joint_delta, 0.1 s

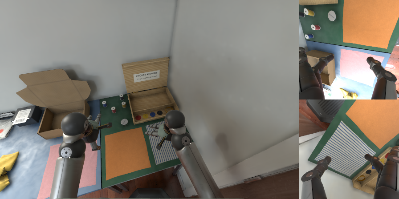R joints -2 3 -27 122 8 -112 -40, 405 -78 146, 9 7 -99, 50 86 11, 87, tips 0 -57 145, 23 101 131, 0 48 146, -23 101 131. L joints -12 6 -1 139 2 -112 16, 399 259 205, 27 7 -96, -93 -24 -28, 86, tips 0 56 145, 23 -103 129, 0 -48 147, -23 -103 129. Torso joints 846. Base. Head 0 49. Camera 131 1 790, 65 0 -76, 0 -100 0

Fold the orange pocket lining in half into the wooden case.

R528506452486518516624488t500509500i500502498m500495500r500502498 L494500499496500510502490t500492500i500500500m500504500r500500500 B500500500 E499500
